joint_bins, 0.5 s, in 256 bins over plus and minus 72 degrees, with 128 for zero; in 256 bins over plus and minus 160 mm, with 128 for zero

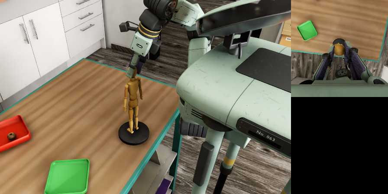R joints 58 124 -23 117 -42 110 71, 428 108 307, 32 12 -94, 34 -94 0, 28. Torso joints 598. Base. Camera -57 606 741, 51 -60 -62, -75 -66 1

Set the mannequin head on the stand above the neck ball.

128 128 128 128 128 128 128 82 128 128 128 128
